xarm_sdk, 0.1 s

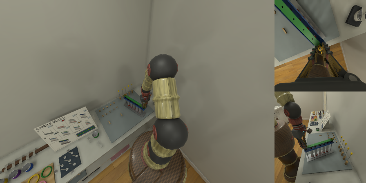R 410 -228 217, 0 0 -100, -36 -93 0, 15. Base. Camera 41 142 1057, 52 -39 -76, -60 -80 0
arm.set_servo_cartesian([410.0, -227.5, 217.4, -179.9, -0.1, -21.2])
arm.set_gripper_position(98)
base.move(0.0, 0.0, 0.0)

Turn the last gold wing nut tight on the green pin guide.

arm.set_servo_cartesian([408.8, -227.7, 218.0, -179.9, -0.1, -20.3])
arm.set_gripper_position(292)
base.move(-0.1, -0.1, 0.0)
